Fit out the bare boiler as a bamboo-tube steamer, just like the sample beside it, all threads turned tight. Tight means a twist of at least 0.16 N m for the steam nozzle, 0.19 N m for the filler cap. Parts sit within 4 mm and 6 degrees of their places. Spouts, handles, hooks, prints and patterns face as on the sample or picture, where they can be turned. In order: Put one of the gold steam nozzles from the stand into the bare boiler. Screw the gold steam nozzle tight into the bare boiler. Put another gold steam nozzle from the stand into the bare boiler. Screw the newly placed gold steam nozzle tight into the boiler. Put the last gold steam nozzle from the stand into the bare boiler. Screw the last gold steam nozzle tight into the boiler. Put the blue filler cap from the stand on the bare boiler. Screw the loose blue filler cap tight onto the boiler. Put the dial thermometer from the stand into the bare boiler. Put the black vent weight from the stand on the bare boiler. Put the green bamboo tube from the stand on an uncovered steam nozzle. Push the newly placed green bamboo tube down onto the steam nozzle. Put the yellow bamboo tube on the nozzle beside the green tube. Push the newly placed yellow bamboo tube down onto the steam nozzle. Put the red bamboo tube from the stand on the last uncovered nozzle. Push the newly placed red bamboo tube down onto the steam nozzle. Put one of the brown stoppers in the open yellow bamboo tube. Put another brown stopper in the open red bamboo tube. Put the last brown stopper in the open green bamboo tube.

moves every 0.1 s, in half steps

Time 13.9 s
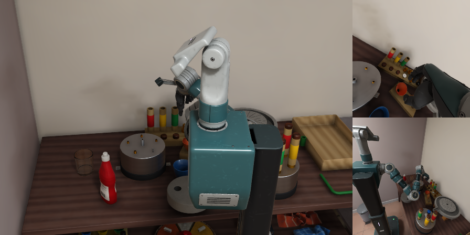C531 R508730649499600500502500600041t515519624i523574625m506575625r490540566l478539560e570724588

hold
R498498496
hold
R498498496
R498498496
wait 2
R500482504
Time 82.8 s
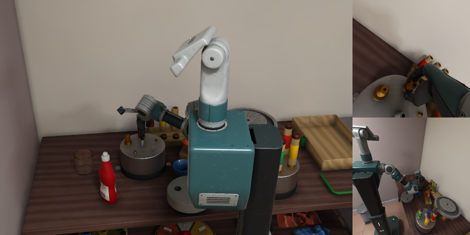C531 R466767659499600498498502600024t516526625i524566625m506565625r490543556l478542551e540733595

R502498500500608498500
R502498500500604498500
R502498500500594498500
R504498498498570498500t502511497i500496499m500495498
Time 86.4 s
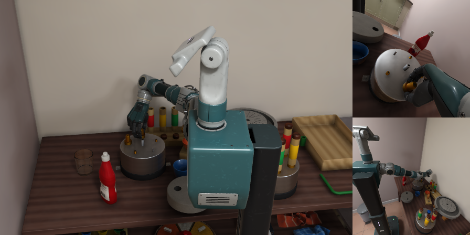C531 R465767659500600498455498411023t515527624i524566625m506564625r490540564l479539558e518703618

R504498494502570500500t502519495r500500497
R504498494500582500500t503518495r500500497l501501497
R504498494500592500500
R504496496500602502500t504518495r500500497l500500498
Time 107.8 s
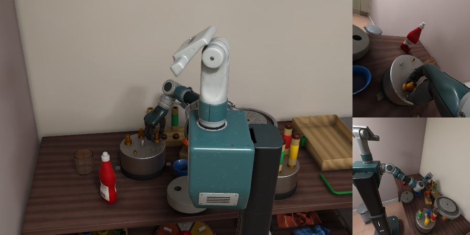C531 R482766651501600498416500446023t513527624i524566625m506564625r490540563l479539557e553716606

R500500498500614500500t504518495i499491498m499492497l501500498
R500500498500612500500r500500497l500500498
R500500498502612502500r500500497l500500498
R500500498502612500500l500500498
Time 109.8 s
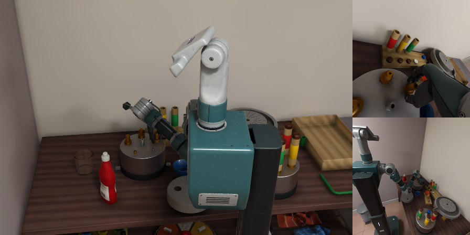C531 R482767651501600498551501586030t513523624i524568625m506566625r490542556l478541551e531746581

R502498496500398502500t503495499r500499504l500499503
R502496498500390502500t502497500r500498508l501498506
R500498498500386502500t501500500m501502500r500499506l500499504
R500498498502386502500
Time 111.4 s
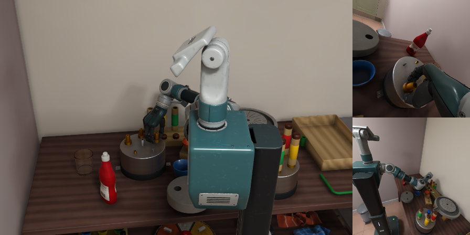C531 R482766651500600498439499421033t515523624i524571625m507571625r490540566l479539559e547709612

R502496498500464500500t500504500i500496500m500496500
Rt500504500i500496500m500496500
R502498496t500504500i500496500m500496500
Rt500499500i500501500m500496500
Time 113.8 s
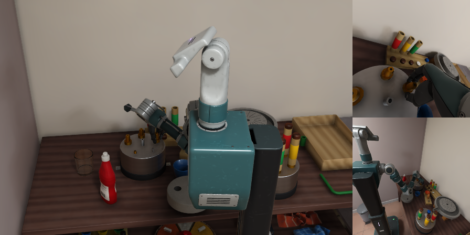C531 R482767650500600498552502585023t513527624i524565625m506563624r490542556l478542551e534744583

R498498502500530500500t501500500i501501500m500501500r500499501l500499501
Rt501499500i501502500m500501500
R500498500500500500500t502499500i500503500m500502500
R500498500502472498500t502499500i500503500m500503500
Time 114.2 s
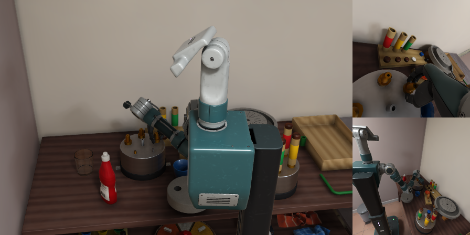C531 R482767651500600498563502578028t511524624i524567625m506565624r490541557l478541551e529744583

R500498500502436500500t502497500i500505500m500505500e570490501
R502498498500406500500t503495500i500505500m500507501r500499504l500500503
R502496498500394500500t503496500l501499503
R500498496500388500500t502498500l501498504e610460503
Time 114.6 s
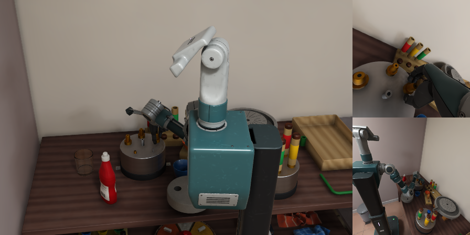C531 R482767651501600498513502599038t515519624i524572625m506572625r490540560l478540554e546741583

R500498496500386502500i500501500r500500505l501498503
R500498498500386502500t500501500m500501500l501499503
R500496500500388502500r500500504
R498498498500390502500l500500502
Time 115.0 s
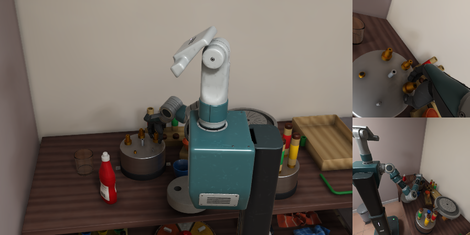C531 R483767651502600498440503580039t515520624i524573625m506574625r490540565l479539557e565729587

R498496498500392502500e532428548
R498498498500392502500
R498496500500392502500l500501501e478458553
R498498498500392502500
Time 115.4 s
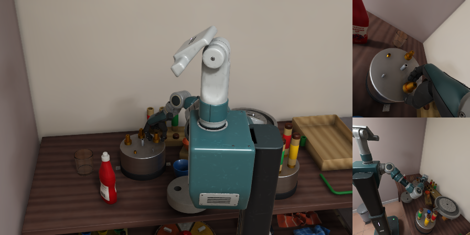C531 R483767651502600498402502518039t515520624i524573625m506574625r490540566l478539559e567717596

R498498498500390502500
R498498496500388502500
R498498496500386500500
R498498496500394500500t500505500i499496500m500495500
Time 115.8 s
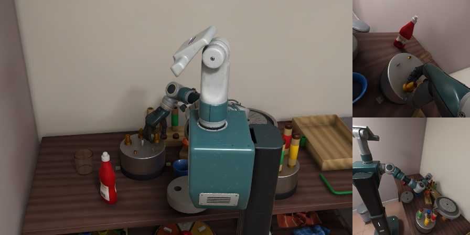C531 R482767651500600499417500444039t515520624i524573625m506574625r490540566l478539559e554711608

R500498496500406500500
R502496496500434500500i500496500m500495500
R502496498500468500500t500504500i500496500m500495500
Rt499504500i500496500m500495500
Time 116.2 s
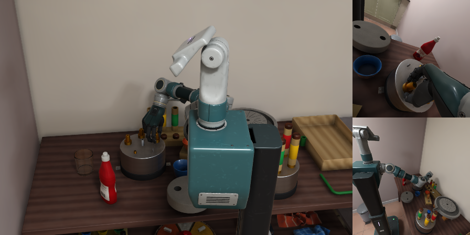C531 R482766651500600498452499412029t516525624i524569625m506568625r490540566l478539559e543706615

Rt499504500i500496500m500495500
Rt500499500i500501500m500495500
Rt501505499i500498500m500498499
Rt502513497i499495499m500495498r500500498l501500498
R502500496500522500500t501515496i499494498m500495497r500500497
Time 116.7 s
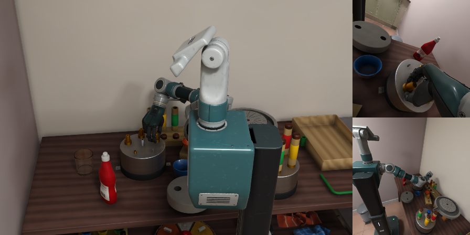C531 R482766651500600498452499412024t515527624i524567625m506565626r490540565l479539559e543706615

R500500496500556500500t501511498i499495499l501500497
R500500496500588500500t501512497r500500497e568534461
R500500496500604500500t502514496i499494498m500494497r500500497l500500498
R500500496500612500500t502516495i499493498r500500497l500500498
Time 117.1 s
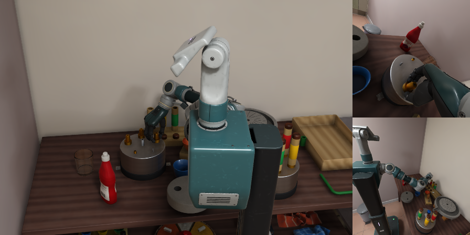C531 R482766651501600498415500447023t514527624i524566625m506564625r490540562l479539556e555711608

R500500498500614500500t503518495m500492497r500500497l500500498
R500500498500612500500i499493498l500501498
R500498498502608500500r500501497l500501498e537544440
R498498498502606502500i499492498l500501498
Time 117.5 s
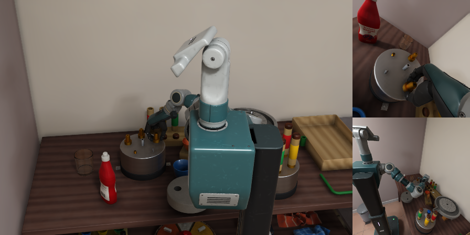C531 R483767651502600498402502521023t514528624i524567625m506565625r490540559l479540553e567718596

R498500498502608502500e497560446
R498500500500608500500t503517495r499501499l500501498
R496500500500610500500
R496500500502612498500
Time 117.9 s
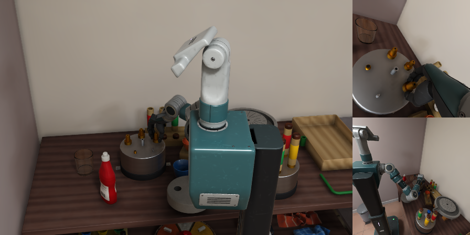C531 R483767651500600497442502581023t515528624i524566625m506564625r490541557l478541551e564730586

R496500500502614498500r500502499
R498500500500614498500
R498500502500614498500
R498500500500608498500
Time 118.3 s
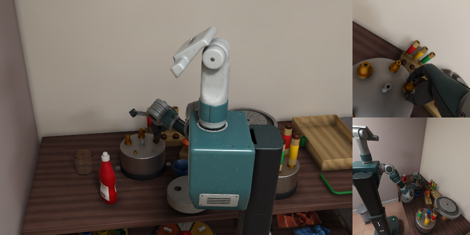C531 R483767650500600498516502599023t515526624i524565625m506563624r490543556l478542551e546742582

R498500500502598498500
R498500500500574498500t503511498i499497499m500497499e419504512
R500498500500542498500t501501500i500499500m500499500
Rt501499500i500501500m500501500
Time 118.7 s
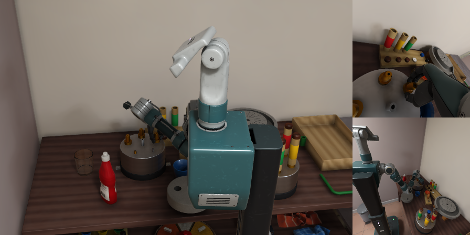C531 R482767650500600498563502578024t513525624i524565625m506564625r490543556l478542551e530744583

R500500500t501499500i500502500
R500500500500484498500t502499500i500503500m500502500
R500498500500450498500t502499500i500504500m500503500
R500498498500418500500t502495500i500506500m500509500r500499502l500499501
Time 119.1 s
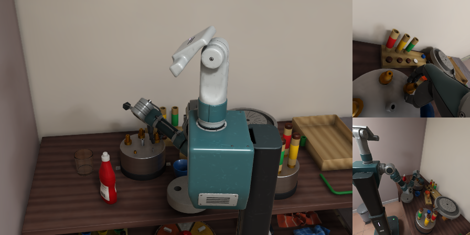C531 R482767651501600498552501585030t514522624i524568625m506566625r490543556l478542551e533744583

R502498498500398502500r500500504l501498505e608478497
R502498498500390502500t501497500i500504501r500499504l500499504
R500496498500386500500t501500500r500497505l501498504
R498496496500386502500t500501500i500501500r500497504l500499504
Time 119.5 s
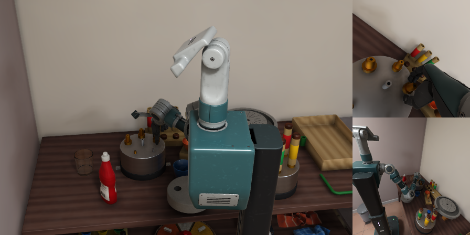C531 R482767651501600498482502598040t515519624i524574626m506574625r490541561l478540555e554738583

R498498498500386502500r500498504l501499504
R500498498500388502500r500500502l500501503
R500498498502390502500r500500502l500500502
R498498498500392502500l500500501
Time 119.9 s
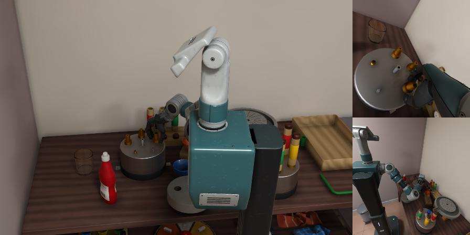C531 R483767651502600498419503558039t515520624i524574625m506574625r490540565l478539559e568724590

R498498500500394502500r500500502e487450553
R498498498500392502500
R496498496500390502500
R496498496500388500500
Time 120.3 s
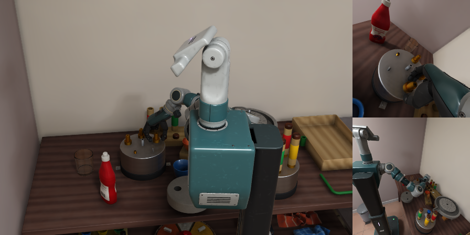C531 R483767651501600499401501487039t515520624i524574625m506574625r490540566l478539560e564715600

R498498496500388500500
R500498496500390500500t500504500i500497500m500497500
R500498496500402500500t500505500i500496500m500496500
R500496498500422500500t500505500i500496500
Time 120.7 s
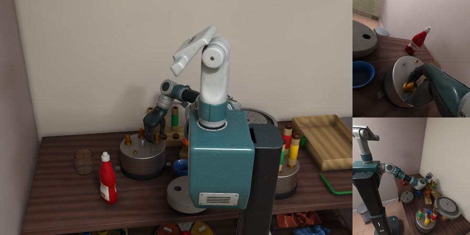C531 R482767651500600499435499424034t515522624i524571625m506572625r490540566l478539560e548708612

R502496498500454500500t500505500i500496500m500496500
Rt500504500i500496500m500496500
Rt500504500i500496500m500496500
Rt500499500i500496500m500496500
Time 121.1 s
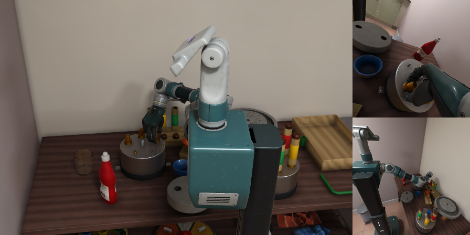C531 R482766651500600498452499412027t515526625i524567625m506567625r490540566l478539560e543705615

Ri500501500m500496501
Rt500504499i500499500m501500500
R500500498500512500500t501512498i499495499m500497499r500501498l501501499
R500502498500542500500t501516496i499493498m500495497r500500497l501500497
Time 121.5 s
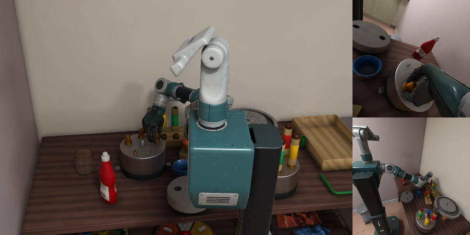C531 R482766651501600498447499415024t515527624i524567626m507565625r490540565l479539559e543706615

R500500496500576500500r500500497l501500497
R502500494500598500500t502514496i499493498r500500497l501500497e576538454
R500500496500608500500t504516496i499492498m499494498r500500497l501500497
R500500496500612500500t505518495i499491498r500500497
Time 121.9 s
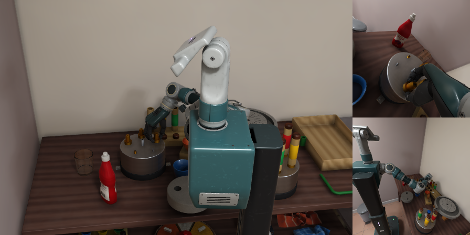C531 R482767651501600498406501466023t513528624i524566625m506565624r490540562l480539555e557713606

R500498498500612502500r500500497l500500498
R500498498502610502500t505518495r500500497l500500498e551532442
R498498498502608502500m500493497e527548439
R498498498500606500500r500501498l500501498
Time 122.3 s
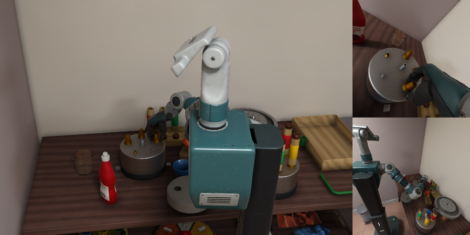C531 R483767651501600498408502539022t514528624i524566625m506564624r491540558l479539553e568720594

R496500498500608500500e482564451
R496500498502610500500
R496500498502612500500i498490497m500495498r499501499l500501499
R496500500502612500500
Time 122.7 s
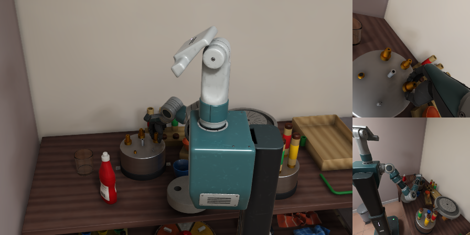C531 R483767651500600498459502591022t514528624i524566625m506564624r490541557l479541551e562733584

R496500500502612500500
R496500502502614498500r500502499l500501500
R498500502500612498500e388532507
R498498502500602498500
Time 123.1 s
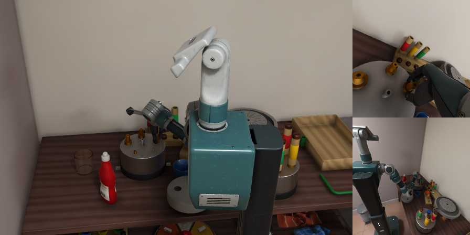C531 R482767650500600498533502594022t513527624i524565625m506564624r490543556l478542551e542743582

R498498502500586498500t504515496i499494498m500497499
R498498502502554498500t502505499i500498500m500499500
R500498502502524500500t501500500i500501500m500501500r500499500
Rt502499500i500502500m500501500
